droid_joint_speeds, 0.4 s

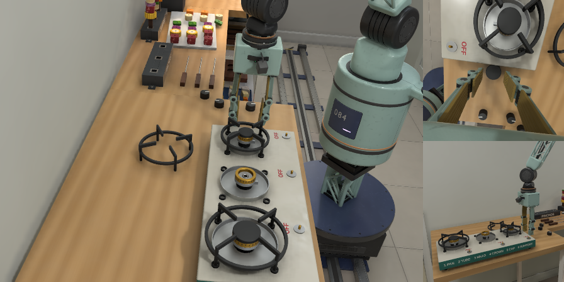R joints 1 28 123 0 29 -49, 639 -7 62, 0 0 -100, 74 -67 0, 58. Torso joints 28. Base. Camera 1414 718 743, -54 -61 -59, -78 62 7

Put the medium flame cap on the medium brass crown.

[0.00, 0.05, 0.02, 0.00, -0.07, 0.00, 0.67, 0.000, 0.000, 0.000, 0.000]
